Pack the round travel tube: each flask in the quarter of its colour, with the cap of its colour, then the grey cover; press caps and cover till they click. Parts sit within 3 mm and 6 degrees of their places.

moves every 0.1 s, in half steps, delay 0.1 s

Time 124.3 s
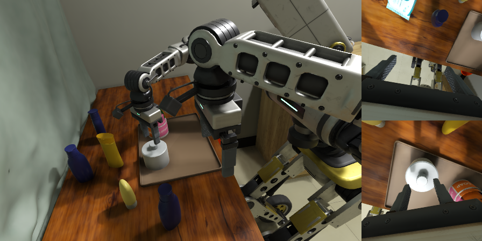C534 R463619394500600500431500572052e504563454 L511579331500600500477500597110e567539288

hold
R500520500
R500540500
R498546500
R500538500
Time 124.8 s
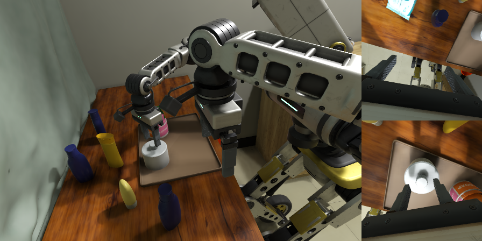C534 R463624394500600500431500572052e503566454 L511579331500600500477500597110e567539288

R500522500500500502500
hold
hold
R500500500500500500465
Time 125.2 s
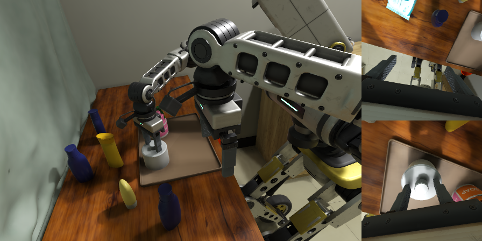C534 R463628394500600500431500572052e503567454 L511579331500600500477500597110e567539288

hold
hold
hold
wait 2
R500466500
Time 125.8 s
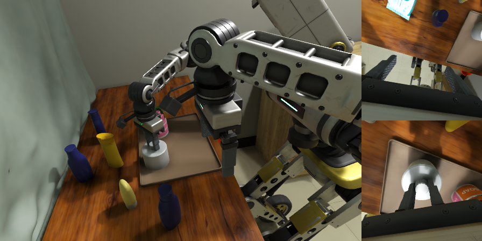C534 R463628394500600500431500572028e503567454 L511579331500600500477500597110e567539288

R499430504
R500400515
R498394533
R497402561
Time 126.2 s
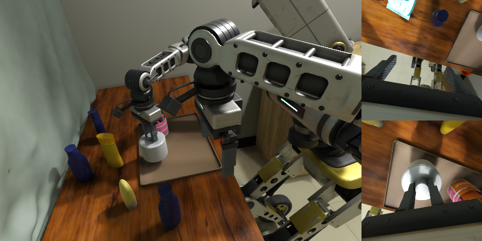C534 R463612397500600500431500572028e505560456 L511579331500600500477500597110e567539288

R494418584
R492438601
R492452609e530488563
R491462614e532492562
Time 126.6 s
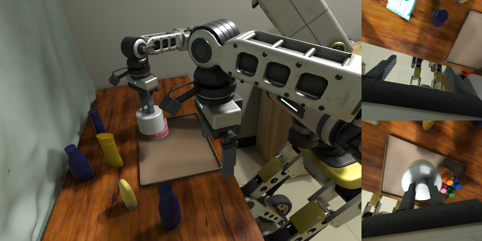C534 R461596415500600500431500572028e511556468 L511579331500600500477500597110e567539288

R492472609
R493498586
R496520559
R499520529
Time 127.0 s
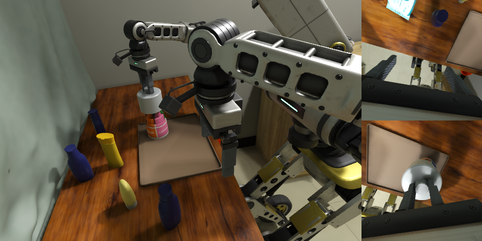C534 R460593436500600500431500572028e516558479 L511579331500600500477500597110e567539288

hold
hold
hold
R498524500
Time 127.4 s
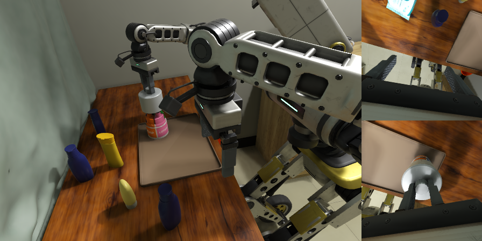C534 R460595438500600500431500572028e516558480 L511579331500600500477500597110e567539288

R498550500
R500568500
R501566498
R500556500
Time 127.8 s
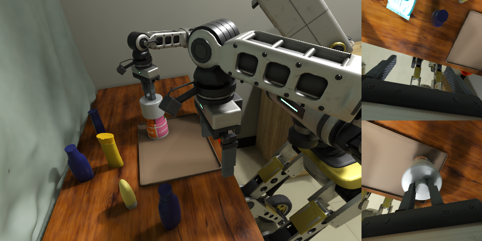C534 R460606438500600500431500572028e515563482 L511579331500600500477500597110e567539288

R500542500
R500534500
R500532500
R499538502
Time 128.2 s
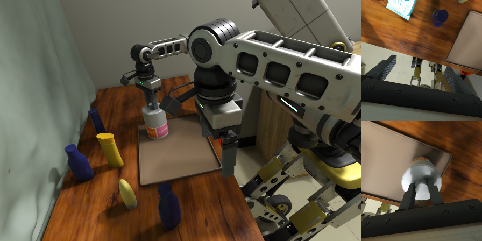C534 R460613438499600500431499572028e515566484 L511579331500600500477500597110e567539288

R499546502e499510504
R499548502
hold
hold
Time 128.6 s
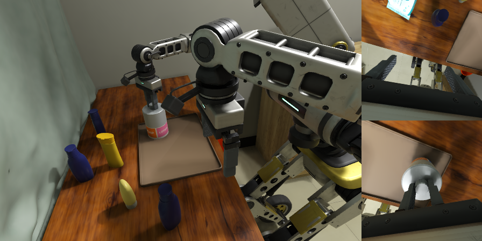C534 R460613438499600500431499572028e515565484 L512579331499600500477500597110e567539288

R499526502
R499508502501500496517
R498504500
R500502500
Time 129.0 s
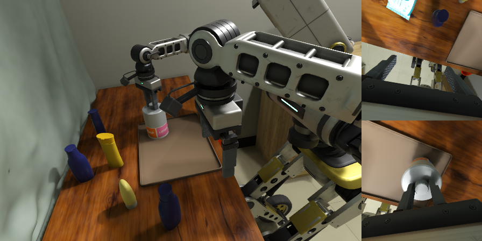C534 R460613438500600501431500572045e515565483 L511580331500600500477500597110e567540288

hold
R500494500500500502535
R500468500
R506440499
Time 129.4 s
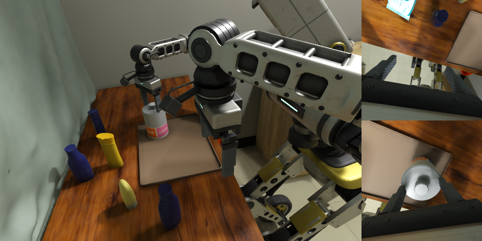C534 R460610438500600501431499572080e515564483 L511579331500600500477500597110e567539288

R528430489
R551434481
R555450482
R544470487
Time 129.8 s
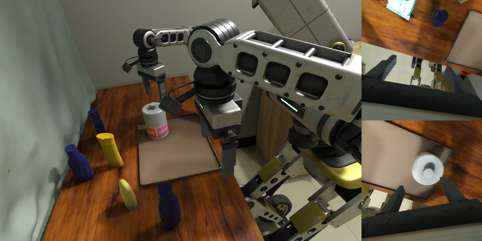C534 R468597435499600501431499572080e518559484 L511579331500600500477500597110e567539288

R525488492500500498500
hold
hold
hold
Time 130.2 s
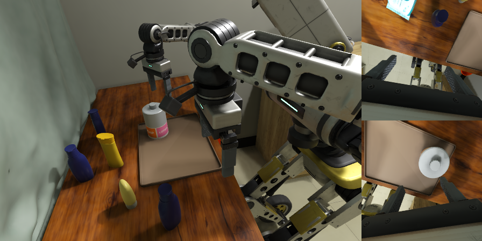C534 R471595434500600501431500572080e519559485 L511579331500600500477500597110e567539288

hold
hold
hold
hold
